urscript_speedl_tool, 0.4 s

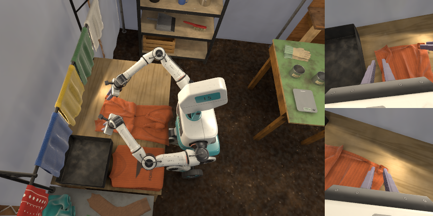R -328 1449 826, -48 88 -2, -7 -2 100, 32. L -318 1394 552, -45 87 20, 22 -11 97, 25. Base. Camera 2304, 5 89 45, 100 -6 0

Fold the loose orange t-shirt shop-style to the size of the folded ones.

speedl(in_tool([-0.006, 0.002, 0.052, -0.09, 0.03, 0.15]), a=5) # right
rq_move(192) # right
speedl(in_tool([0.000, 0.000, 0.000, 0.00, 0.00, 0.00]), a=5) # left
rq_move(205) # left
set_base([0.000, 0.000, 0.000])
